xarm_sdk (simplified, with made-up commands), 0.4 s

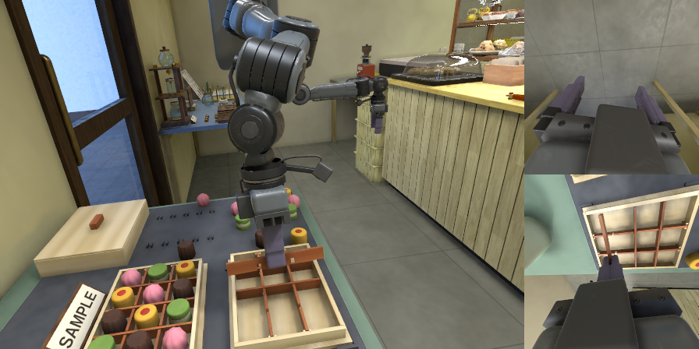R 170 -859 1054, 8 -15 -99, -27 95 -16, 3. L 542 286 939, 0 0 -100, 0 -100 0, 94. Base. Camera 230 -1260 1369, -16 91 -39, 99 14 -8
right.set_servo_cartesian([170.0, -859.2, 1053.8, -170.5, 1.8, -163.9])
right.set_gripper_position(27)
left.set_servo_cartesian([541.6, 286.1, 939.5, -180.0, 0.0, 0.0])
left.set_gripper_position(850)
base.move(0.0, 0.0, 0.0)

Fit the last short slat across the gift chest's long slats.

right.set_servo_cartesian([179.2, -873.5, 1015.3, -170.3, 1.7, -164.7])
right.set_gripper_position(0)
left.set_servo_cartesian([541.2, 285.8, 939.1, -180.0, 0.0, 0.0])
base.move(-0.1, 0.0, 0.0)
